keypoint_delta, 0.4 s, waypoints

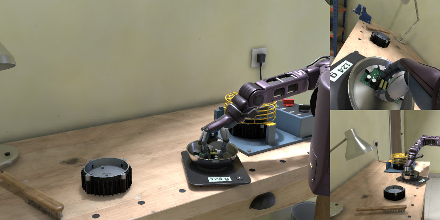R 141 502 1102, -9 97 -24, -100 -8 4, 29, tips 13 17 105, 20 59 106, 5 59 105, -8 35 48, -18 34 44. Camera 549, 0 32 95, 100 0 0

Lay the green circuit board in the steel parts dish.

R500500500504500500495499500t500500499i500502500m500503500r500499505l500499504
